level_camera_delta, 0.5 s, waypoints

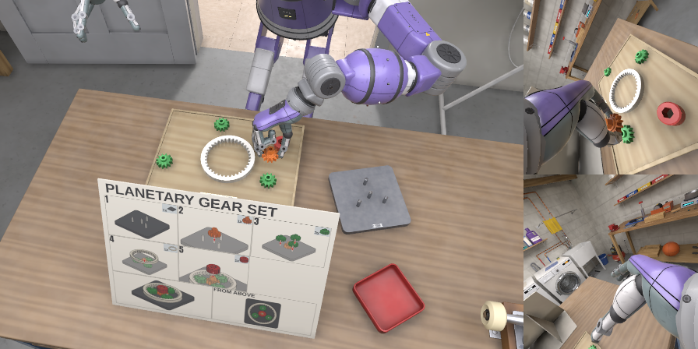R -332 630 752, 19 53 -83, -97 0 -23, 96, tips 15 -12 123, 21 106 124, 4 106 125, -13 107 122. L 18 820 561, -3 91 -41, 100 0 -7, 19, tips 15 -22 124, 15 -67 125, 6 -45 64, -10 -43 56. Base. Camera 905, 0 85 52, 100 0 0

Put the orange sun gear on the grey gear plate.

R500500500500500500500 L689510432500475500485t501484497i503515496m500500500r500501500
